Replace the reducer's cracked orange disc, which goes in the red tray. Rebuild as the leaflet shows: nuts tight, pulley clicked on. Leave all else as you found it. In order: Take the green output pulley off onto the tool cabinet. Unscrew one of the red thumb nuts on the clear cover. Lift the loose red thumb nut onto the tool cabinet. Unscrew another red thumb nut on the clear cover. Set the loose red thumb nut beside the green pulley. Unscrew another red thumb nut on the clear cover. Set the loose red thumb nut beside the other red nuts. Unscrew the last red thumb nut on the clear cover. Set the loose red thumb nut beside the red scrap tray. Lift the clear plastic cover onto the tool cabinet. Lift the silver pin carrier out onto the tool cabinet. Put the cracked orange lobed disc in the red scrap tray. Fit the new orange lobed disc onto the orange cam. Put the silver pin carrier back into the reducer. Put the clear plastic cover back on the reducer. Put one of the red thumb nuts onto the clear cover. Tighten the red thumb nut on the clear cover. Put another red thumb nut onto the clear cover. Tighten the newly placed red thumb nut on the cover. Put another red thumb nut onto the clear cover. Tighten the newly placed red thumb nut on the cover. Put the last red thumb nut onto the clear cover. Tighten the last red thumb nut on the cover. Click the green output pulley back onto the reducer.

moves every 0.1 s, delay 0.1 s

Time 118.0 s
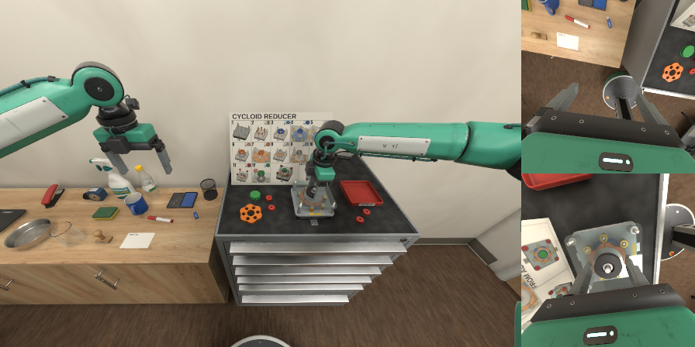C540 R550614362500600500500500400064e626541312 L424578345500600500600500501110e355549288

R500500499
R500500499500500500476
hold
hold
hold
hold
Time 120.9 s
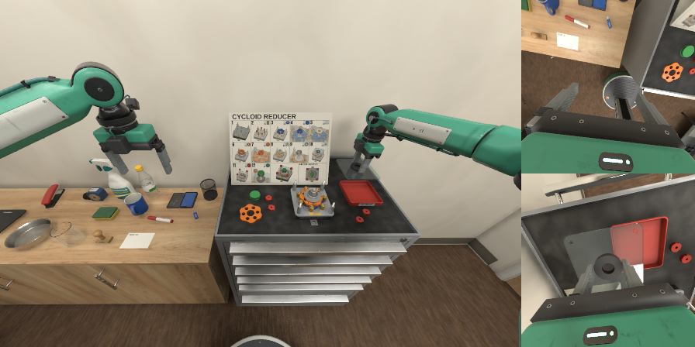C540 R606615401499600499500499400051e627550313 L424578345500600500600500501110e354549288

R507521529
R502523518
R500524507
R499524501
R499517499e492509506
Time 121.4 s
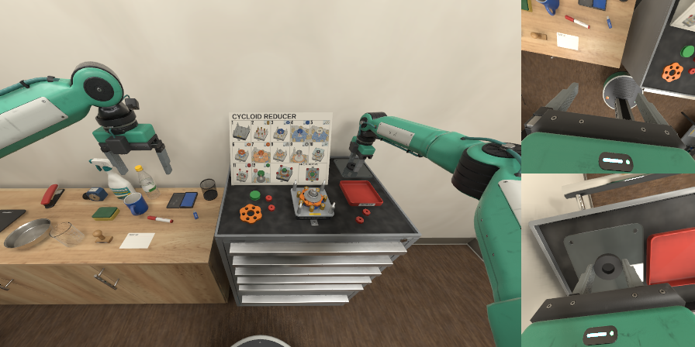C540 R610626412500600500500500400051e619557320 L424578345500600500600500501110e355549287

R499509499e492504506
R499503499
hold
R499503499
hold
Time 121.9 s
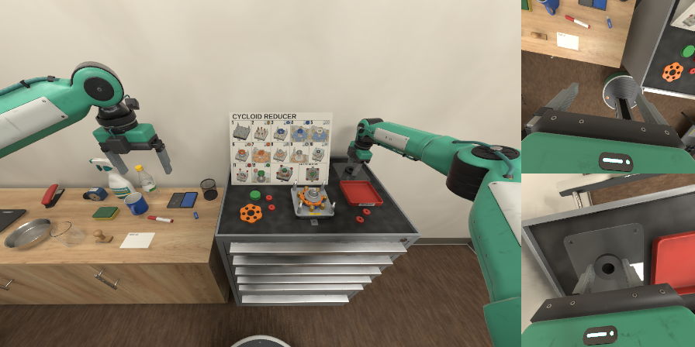C540 R610630413500600500500500400051e617559322 L424578345500600500600500501110e355549288

R499503499501500500513
R499501499
R499498499
R499496499
R500494499
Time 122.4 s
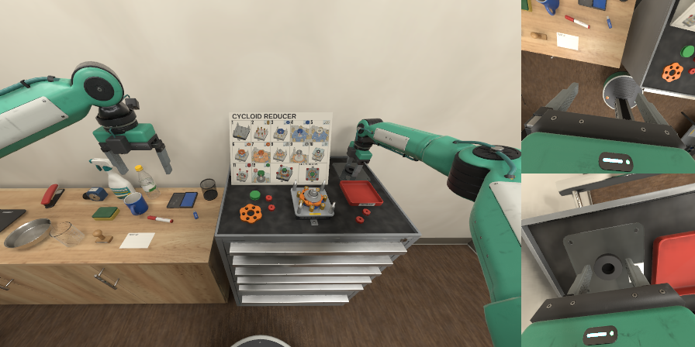C540 R609631413500600500501500400064e618558321 L424578345500600499600500501110e355548288

R500488498500500500500
R499481496
R494478488
R488477477500500500470
R479477464
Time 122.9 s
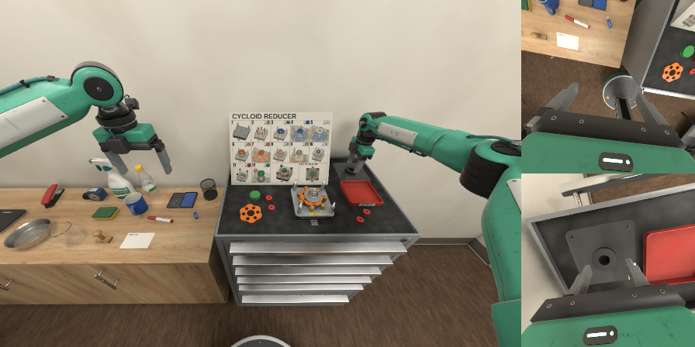C540 R607622408500600500500500400052e623552317 L424578345500600499600500501110e355548287

R472478455
R465480452
R461481453
R457481456e508486489
R454481458e502484494
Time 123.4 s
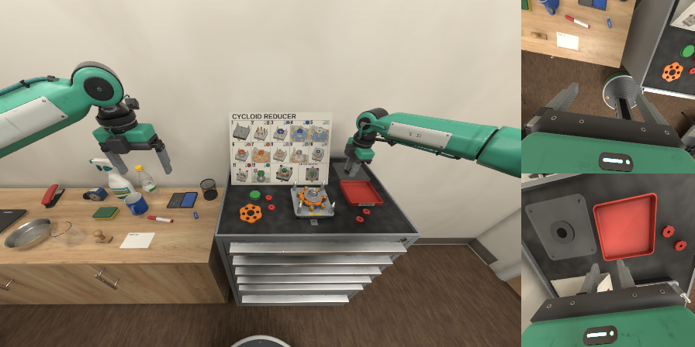C540 R590612386500600501500501400034e634546306 L424578345500600500600500501110e354549288

R451481461
R449482464
R448483467
R448485471499501501500
R455491477
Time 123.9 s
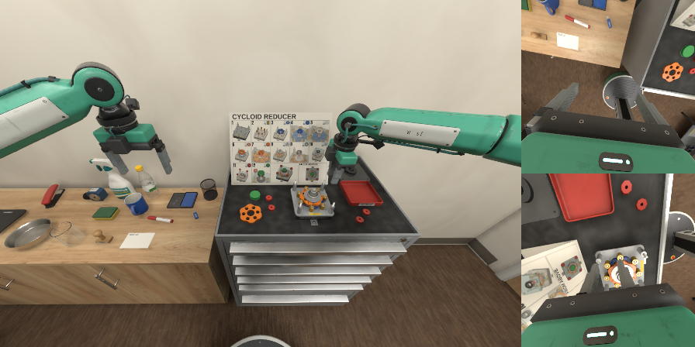C540 R560603366500600501500501400034e631537307 L424578346500600500600500501110e355549288

R465498484e482493514
R480506491
R492510495
R499507498
R500502499
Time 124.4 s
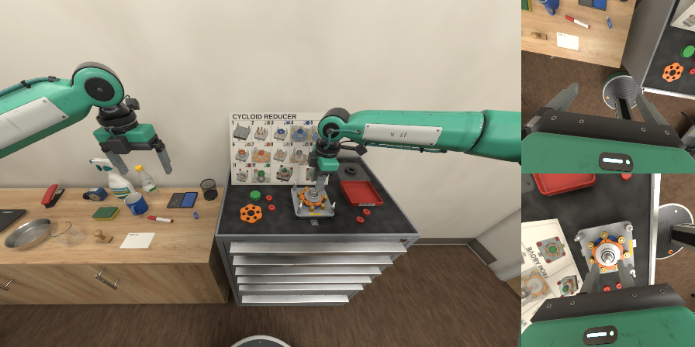C540 R550605362500600500499500400034e627536311 L424578345500600500600500501110e355549288

R500500499
hold
hold
hold
R501508499
R500516499
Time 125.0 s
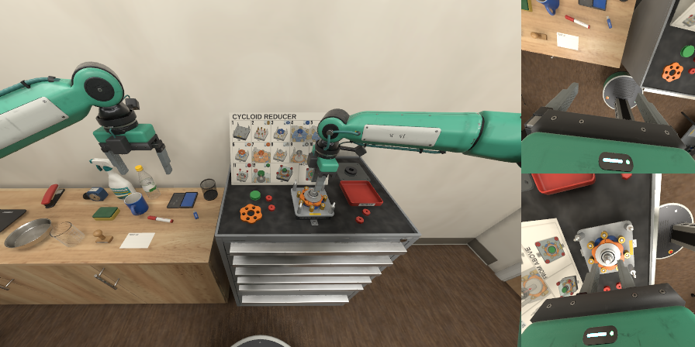C540 R550607362500600500499500400034e627537311 L424578346500600500600500501110e355549288

R500519499
R501517499
R501511499
R500504499
hold
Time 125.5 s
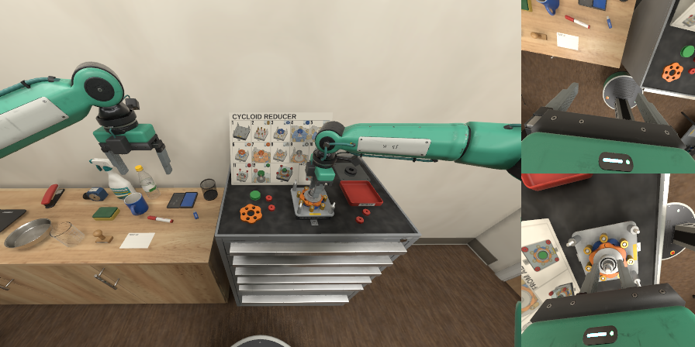C540 R550614362500600500499500400034e626541312 L424578345500600500600500501110e355549288

hold
R501499499500500500475
hold
hold
hold
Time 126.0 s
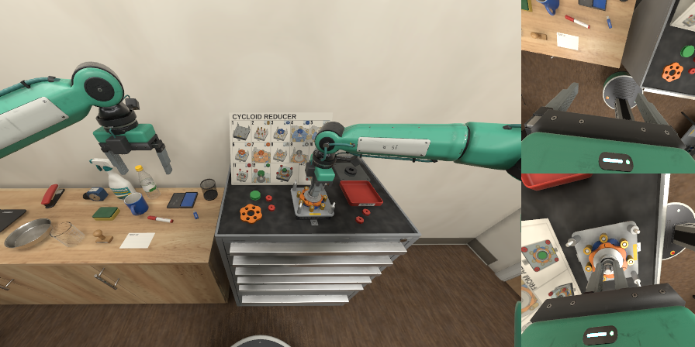C540 R550614362500600500499500400019e626541312 L424578345500600500600500501110e355549288

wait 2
R500495499
R500490499
R501481499
R503474498e500487496
R510472495
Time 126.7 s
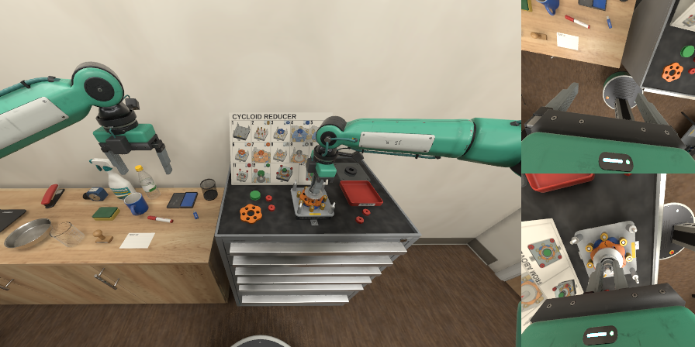C540 R551607362500600500499500400019e627537311 L424578345500600500600500501110e355549288

R520473492
R533478489
R542485487
R542495487
R536505488500500499500
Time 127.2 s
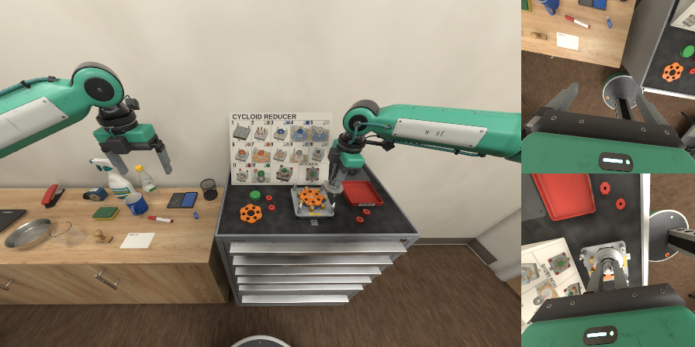C540 R566598357499600500499500400019e637536301 L424578345500600500600500501110e355549288

R527519491e514510485
R518530493e509510491
R514539495
R511543496
R506536497
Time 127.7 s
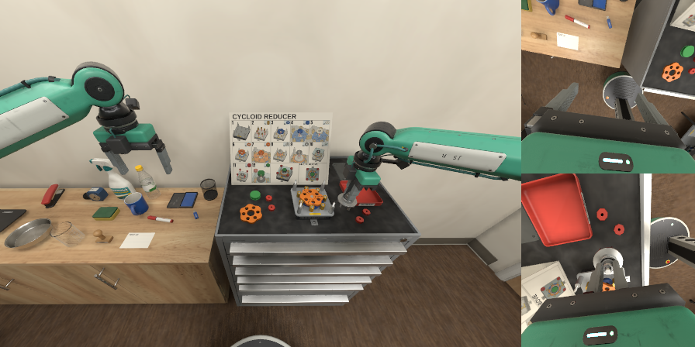C540 R578616353500600500499500400019e646544292 L424578346500600500600500501110e355549288

R502525498
R500514498
R500507498
hold
R500502499
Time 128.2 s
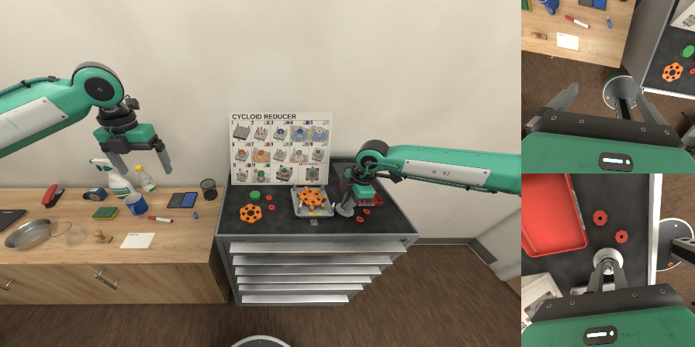C540 R579623353500600500499500400019e646548293 L424578346500600500600500501110e355549288

R500502499
hold
R500502499500500500515
R500501499
R500499499
hold
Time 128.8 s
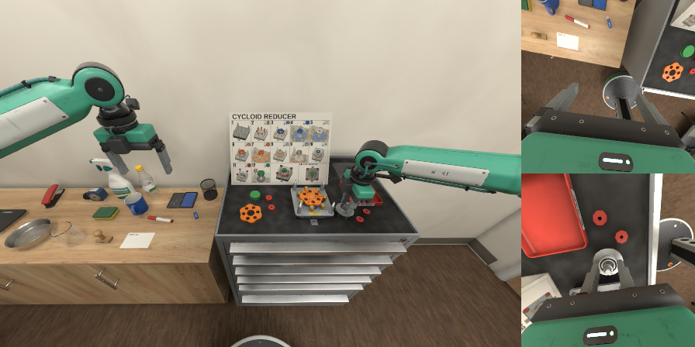C540 R579624353500600500499500400034e646548293 L424578346500600499600500501110e355549288

R499495498
R500489498
R500480499
R500471499e499488498
R499466499e499486498
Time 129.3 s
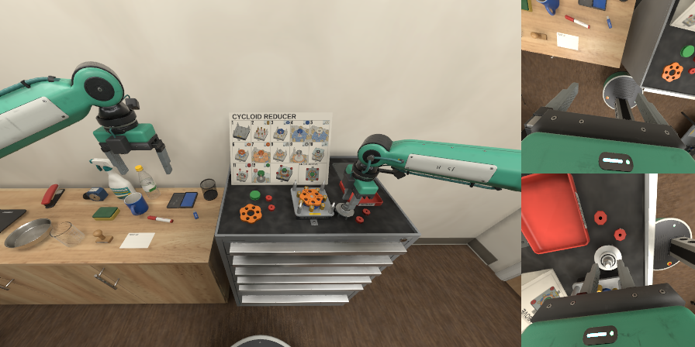C540 R579616353500600500499500400034e646545291 L424578346500600500600500501110e354549288

R495471500e496487502
R489479503500500500540e492491509
R477485507500500500540e485493519
R466490510500499500539e477490527
R459495513e470490533
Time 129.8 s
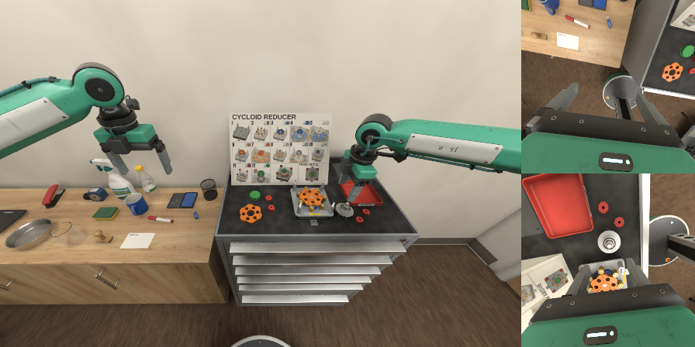C540 R569605356500600500500500400085e640539298 L424578346500600500600500501110e354549288

R456498513e467492534
R463503510
R474508507500500501500
R487510503
R497511500
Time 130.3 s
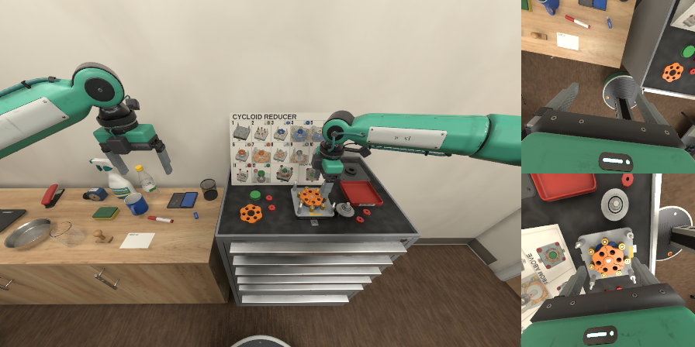C540 R553608361500600500500500400085e628538310 L424579345500600500600500501110e355549288

R501507499
R501502499
R500500499
hold
hold
